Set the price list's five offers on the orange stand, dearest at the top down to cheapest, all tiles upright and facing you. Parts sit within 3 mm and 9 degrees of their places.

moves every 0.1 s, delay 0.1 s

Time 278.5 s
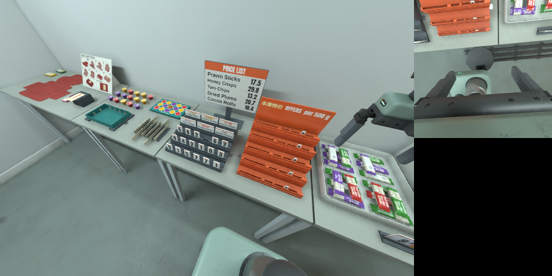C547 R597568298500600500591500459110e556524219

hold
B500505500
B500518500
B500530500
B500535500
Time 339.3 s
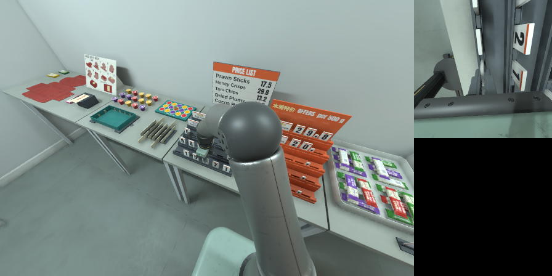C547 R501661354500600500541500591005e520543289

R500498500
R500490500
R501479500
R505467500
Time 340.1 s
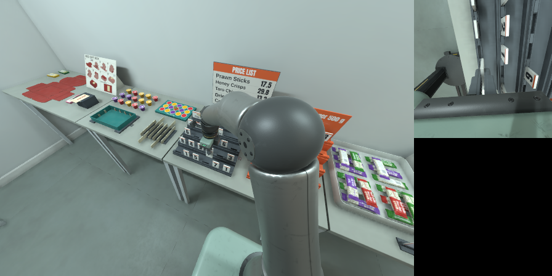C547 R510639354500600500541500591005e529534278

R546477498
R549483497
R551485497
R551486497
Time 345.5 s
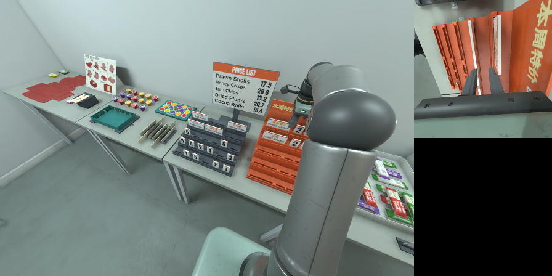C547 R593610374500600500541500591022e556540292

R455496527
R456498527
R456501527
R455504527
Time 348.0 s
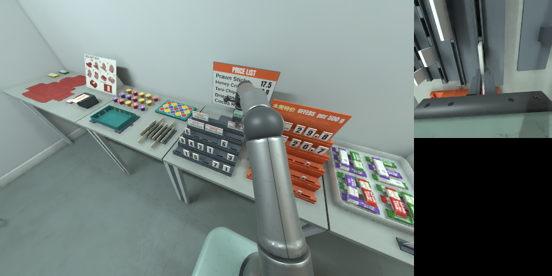C547 R547640401500600500541500591005e538562313

R502469498
R504461495
R509458487
R515460480
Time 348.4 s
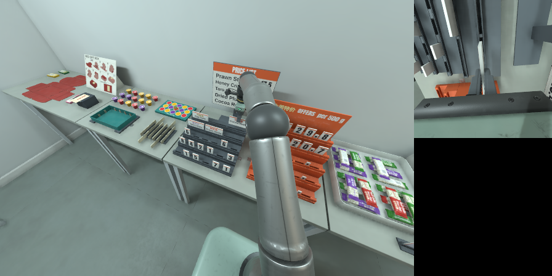C547 R548626400500600500541500591005e540556309

R522467472e504473475
R527476467
R529485463
R531491462
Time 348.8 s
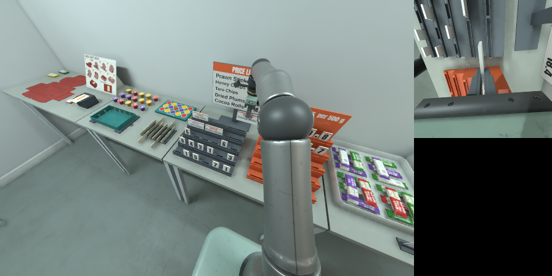C547 R560612385500600500541500591005e543543297

R531497461
R531502461
R530509462
R528516464
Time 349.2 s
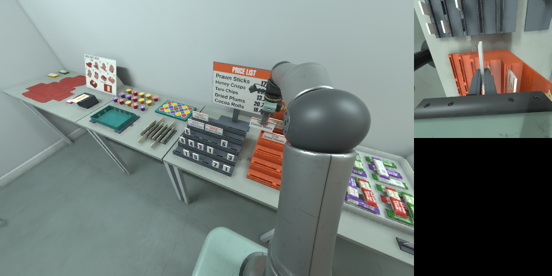C547 R572612370500600500541500591005e548534284

R524526469
R520534476
R512535485e501502503
R506532492e499504508
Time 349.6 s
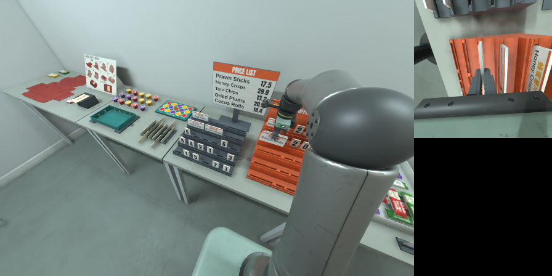C547 R582625358500600500541500591005e550533280

R502523497
R501515500
R500507500
hold
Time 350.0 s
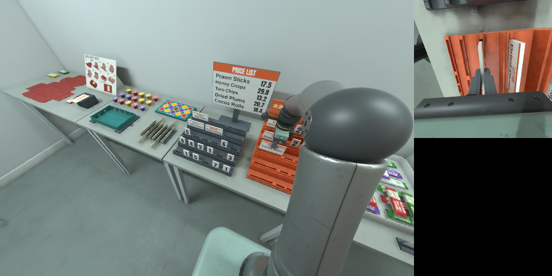C547 R583634356500600500541500591005e550534283

hold
hold
R500504501
R500508501
R500512501
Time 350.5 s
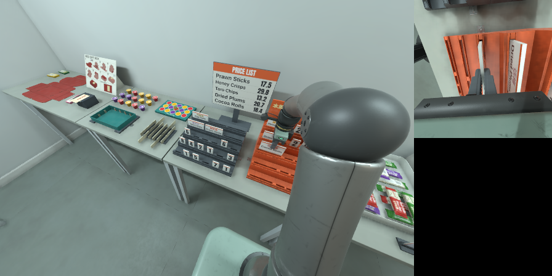C547 R583636356500600500541500591005e550535284

R500513500
R500509500
hold
R500500500
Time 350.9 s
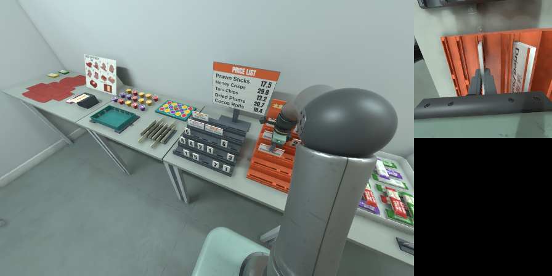C547 R583640356500600500541500591005e550536286

hold
R500500500500500500517
hold
hold
hold
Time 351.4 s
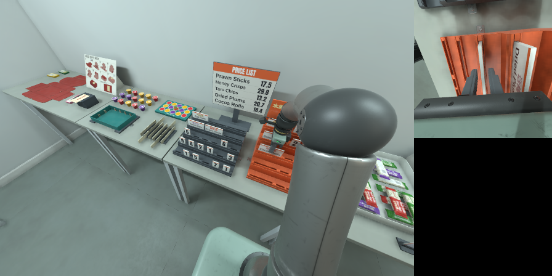C547 R583640356500600500541500591022e550536286

R499498500
R499489500
R496480501
R483477503
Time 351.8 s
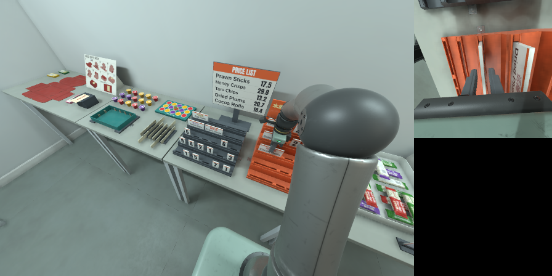C547 R582635357500600500541500591022e550534283

R468481505
R456490507
R452501508
R451508508e481502503
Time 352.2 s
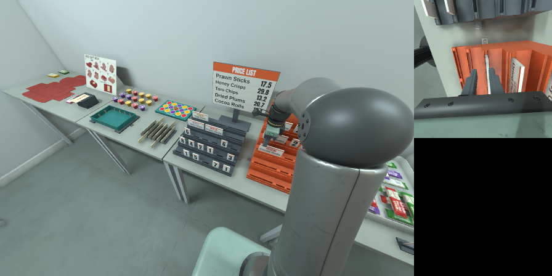C547 R568630359500600500541500591022e545533280

R451511508
R451512508
R452512508
R452511508
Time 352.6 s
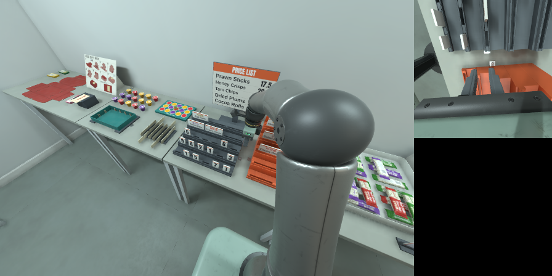C547 R546635362500600500541500591022e537535283

R451512508
R452513508
R453515508
R454518508e477514511
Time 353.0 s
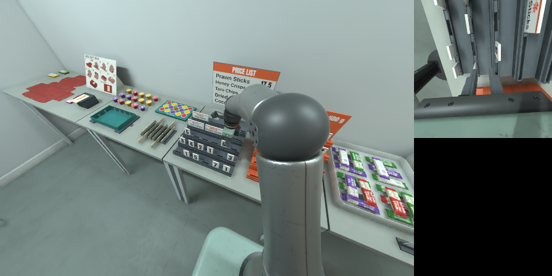C547 R525641366500600500541500591022e528539287

R457522507e476516512
R468525505
R481526503
R491521501
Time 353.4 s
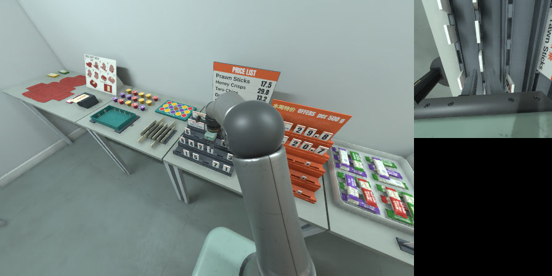C547 R509651368500600500541500591022e520546293

R497515501
R500507500
hold
hold
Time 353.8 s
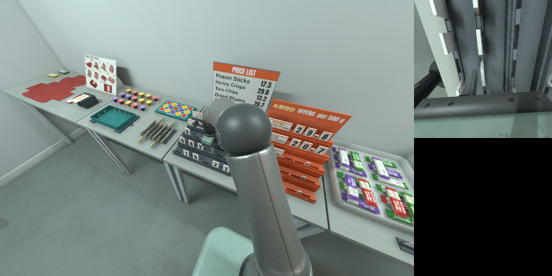C547 R507656368500600500541500591022e519547294

hold
R501500500500500500478
hold
hold
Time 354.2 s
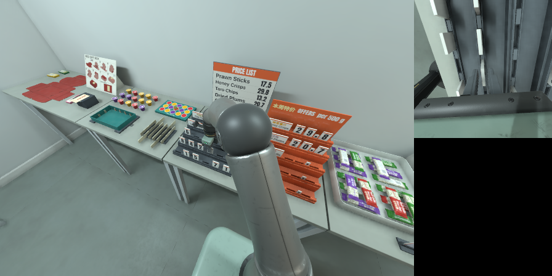C547 R507656368500600500541500591005e520547294

hold
R500498500
R500489500
R502479500
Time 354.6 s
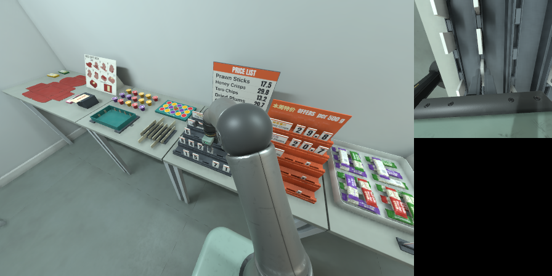C547 R507654368500600500541500591005e520546293

R512471498
R525468495
R537469491
R544473490
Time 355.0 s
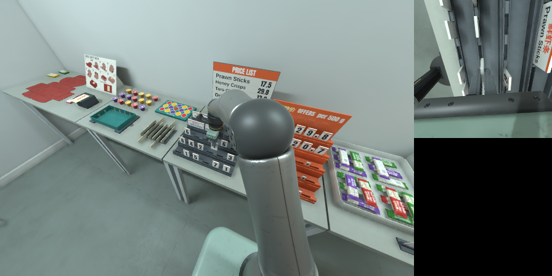C547 R517641366500600500541500591005e527539287

R548477489e519485483
R549479489
R549480488
R551481488
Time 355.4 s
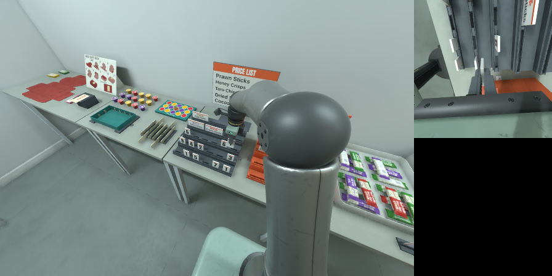C547 R539631361500600500541500591005e536533280

R550481489
R550482488
R551483488
R552484489
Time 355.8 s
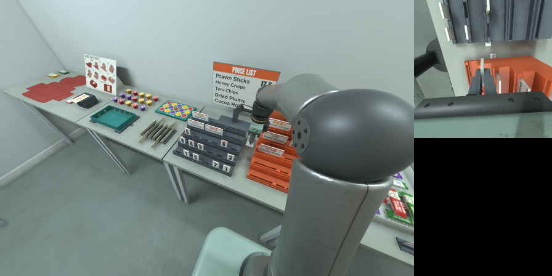C547 R561623356500600500541500591005e544530274

R551487489
R551490488e511499498
R553493488e510501501
R552499488
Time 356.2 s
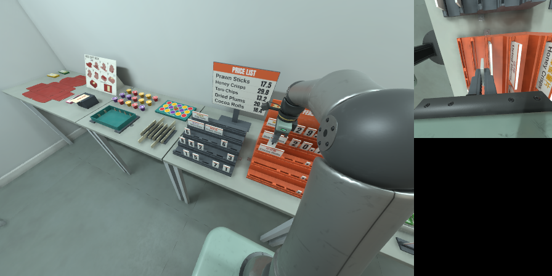C547 R584618351500600500540500591005e550529273

R550511489
R545521490
R531529493
R516531496
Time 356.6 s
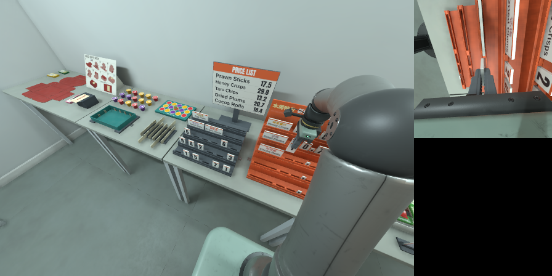C547 R603626347499600500541500591005e556532279

R506524499
R502516500
R500508500
hold
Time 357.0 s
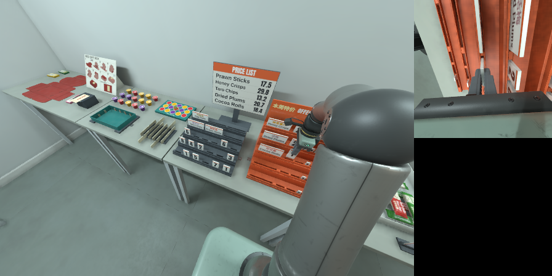C547 R605634347500600500541500591005e557534282

hold
R500504500
R500509500
R501513500
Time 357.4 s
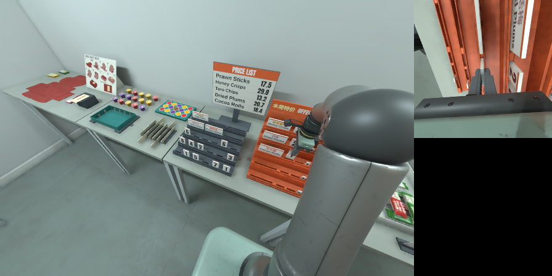C547 R605636347500600500541500591005e557534283

R501513500
R500509500
hold
hold
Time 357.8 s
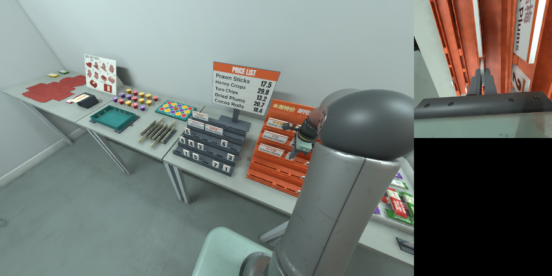C547 R605640347500600500541500591005e558535284

hold
R500500500500500500517
hold
hold
hold
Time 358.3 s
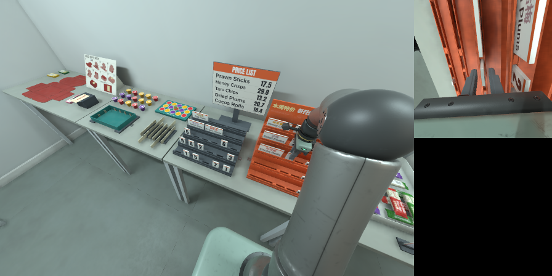C547 R605640347500600500541500591022e558535284

R500498500
R499488501
R495478502
R481475505e488493490
R466478510
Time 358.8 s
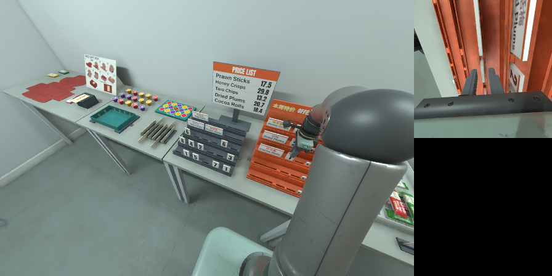C547 R603633347500600500541500591022e555533281

R455487514
R451496515
R448503515
R448506515
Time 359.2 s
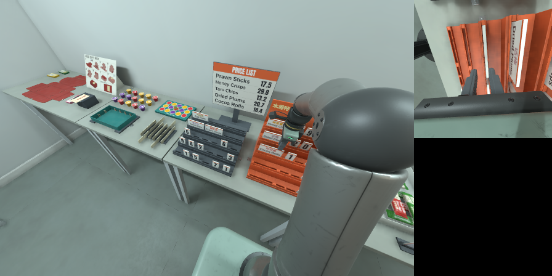C547 R583629353500600500541500591022e548532278

R449507515
R449507515e481504507
R448507515
R448507516
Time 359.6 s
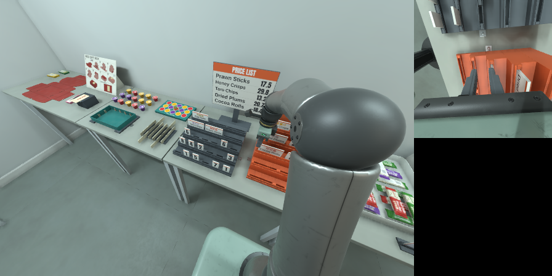C547 R560632360500600500541500591022e540534281

R449507516
R449507515
R448507515
R448507516e477512511
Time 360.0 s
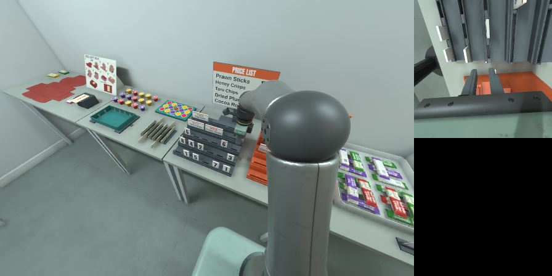C547 R537635366500600500541500591022e533537286

R448507515
R449506515
R449506515
R449507516
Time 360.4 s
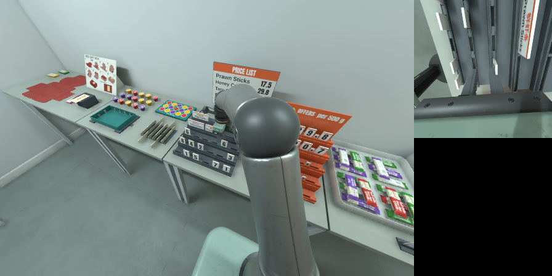C547 R514638373500600500541500591022e523544292

R448508515
R449508515e474523514
R449508515
R449509515
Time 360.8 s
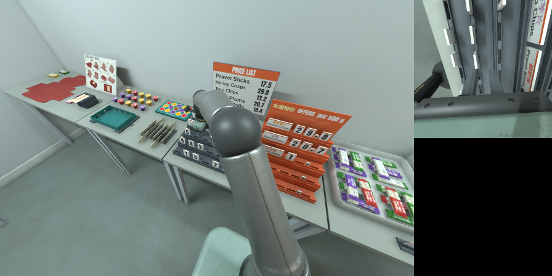C547 R488642380500600500541500591022e512554298

R450513515
R453517514
R464522511
R478525507
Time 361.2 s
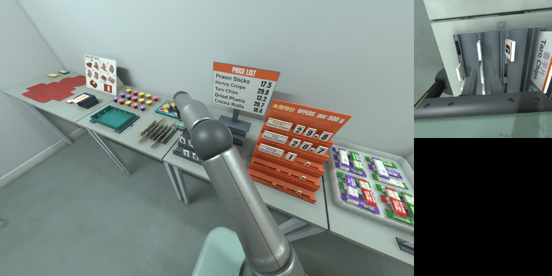C547 R470648385500600500541500591022e503569305

R490521504
R496515501
R500507500
hold
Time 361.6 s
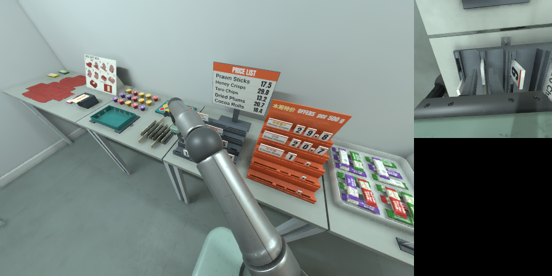C547 R466656387500600500541500591022e501574307

hold
R500500500
hold
R500500500500500500478
hold
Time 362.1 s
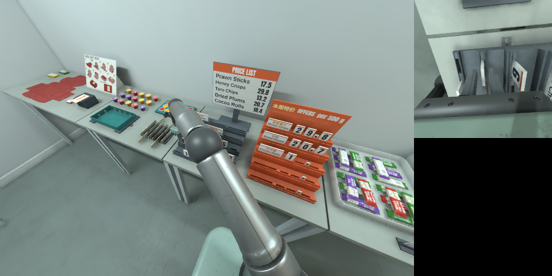C547 R466656387500600500541500591014e501574307

hold
hold
R500495500
R500485500
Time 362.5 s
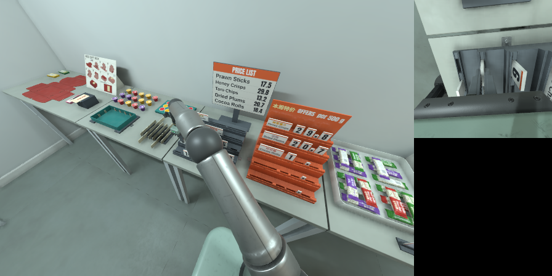C547 R466655387500600500541500591005e501573307

R502473500
R506463498
R514459496e508478489
R525460492e512472485
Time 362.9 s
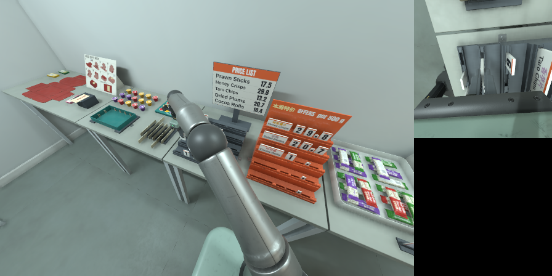C547 R470638386500600500541500591005e504566304

R535466489e517467483
R543475487
R547483486
R549489485
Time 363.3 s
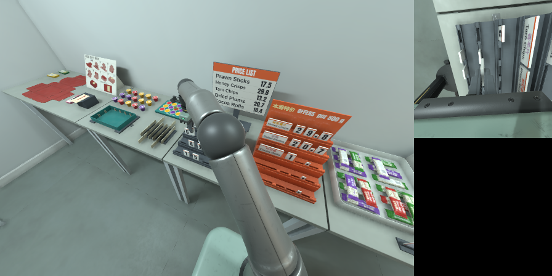C547 R487629381500600500541500591005e513552296

R550492485
R550493485
R550492484
R549492484e519483483
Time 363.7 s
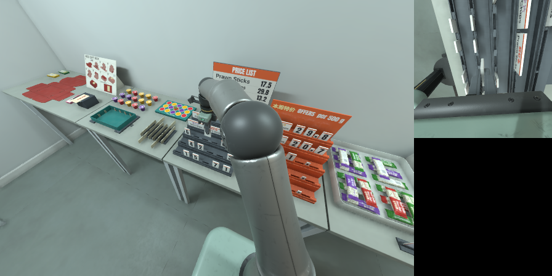C547 R509625374500600500541500591005e524541288

R549493485
R550493485
R550493485
R550493485
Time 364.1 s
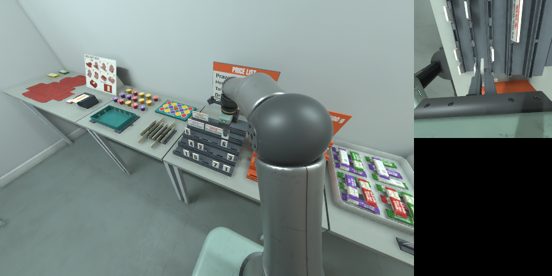C547 R534622366500600500541500591005e533535281

R550493485
R550492485
R549492485
R549493485e512495490
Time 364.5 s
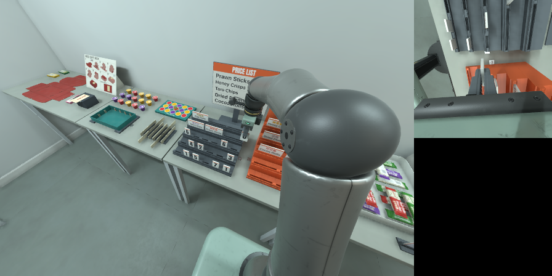C547 R553619361500600500541500591005e541531276

R550493485e511496492
R550493485
R550492485
R550493484
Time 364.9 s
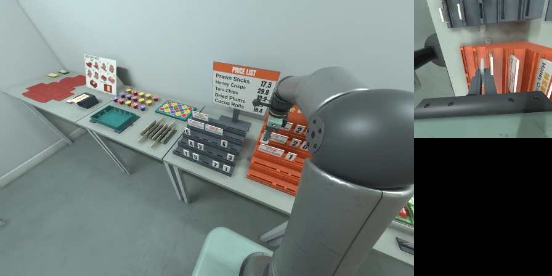C547 R575616354500600500541500591005e547529273

R549494484
R549494485
R550497485
R550503485
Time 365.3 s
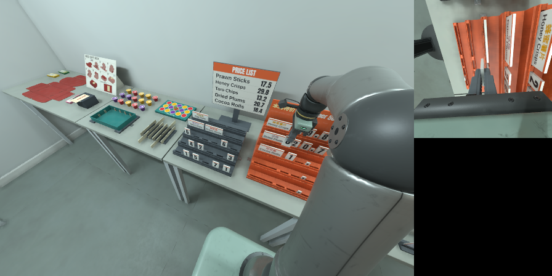C547 R600614346500600500541500591005e553529273

R544515487
R537529489e510508517
R527536492
R515536495
